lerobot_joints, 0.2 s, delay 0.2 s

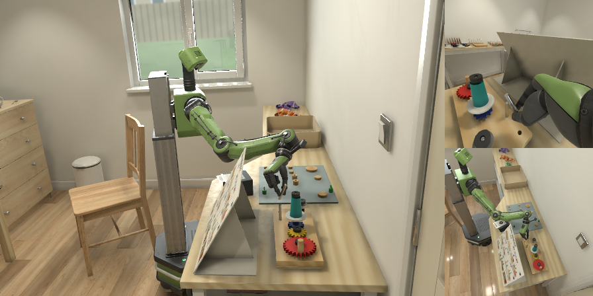R joints 31 66 61 -110 124, 326 -771 118, 8 -50 -86, -94 -34 11, 0, tips 15 35 124, 16 55 126, 6 45 63, -11 43 56. Torso joints 546. Base. Camera -3 -2004 737, 10 94 -32, 99 -12 -6
{"j1.pos": 31.0, "j2.pos": 65.5, "j3.pos": 61.4, "j4.pos": -109.9, "j5.pos": 123.7, "grip.pos": 0, "thumb_x.pos": 15.2, "thumb_y.pos": 35.4, "thumb_z.pos": 124.3, "index_x.pos": 16.0, "index_y.pos": 55.3, "index_z.pos": 126.1, "middle_x.pos": 6.5, "middle_y.pos": 45.1, "middle_z.pos": 62.5, "ring_x.pos": -10.7, "ring_y.pos": 42.8, "ring_z.pos": 55.7, "t1.pos": 545.7, "forward.pos": 0.0, "left.pos": 0.0, "turn_left.pos": 0.0}

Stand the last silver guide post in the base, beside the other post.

{"j1.pos": 27.5, "j2.pos": 62.9, "j3.pos": 58.7, "j4.pos": -106.2, "j5.pos": 129.5, "grip.pos": 0, "thumb_x.pos": 16.2, "thumb_y.pos": 45.3, "thumb_z.pos": 121.4, "index_x.pos": 18.2, "index_y.pos": 44.8, "index_z.pos": 121.7, "middle_x.pos": 6.5, "middle_y.pos": 44.9, "middle_z.pos": 63.0, "ring_x.pos": -10.7, "ring_y.pos": 42.3, "ring_z.pos": 55.9, "t1.pos": 545.8, "forward.pos": 0.1, "left.pos": 0.0, "turn_left.pos": 0.0}
